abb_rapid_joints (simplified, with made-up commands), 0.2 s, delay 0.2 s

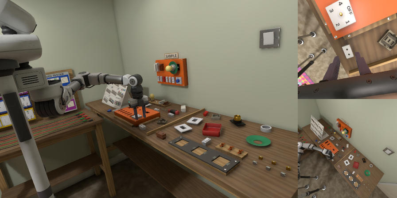R joints -51 99 91 116 83 86 39, 679 -48 83, 0 1 -100, 98 -22 0, 40. Torso joints 646. Base. Camera 132 -922 465, 56 78 -26, 79 -60 -13
MoveAbsJ [-51.3,99.1,91.3,115.6,82.6,85.7,38.7], v10, fine, tool0;
g_MoveTo 39.8;
Set_torso [646.2];
Set_base [0.0,0.0,0.0];

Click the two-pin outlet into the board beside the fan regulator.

MoveAbsJ [-51.1,98.2,92.5,115.8,83.4,84.2,31.7], v30, fine, tool0;
